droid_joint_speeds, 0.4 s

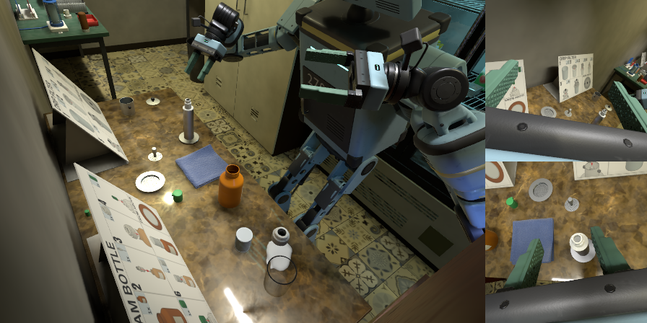R joints 57 51 -18 135 -121 94 34, 466 -254 1090, 62 25 -74, 32 -95 -4, 58. L joints 57 65 2 137 -100 51 29, 434 239 1319, 76 -65 -7, -64 -76 14, 110. Torso joints 468. Base. Camera 777 592 1524, -40 -62 -67, -88 46 11

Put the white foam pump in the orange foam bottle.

[0.46, -0.10, -0.55, -0.33, -0.06, 0.39, 0.50, 0.56, 0.02, 0.00, 0.00, 0.00, 0.01, 0.01, 0.01, 0.00, -0.003, 0.000, 0.000, 0.000]
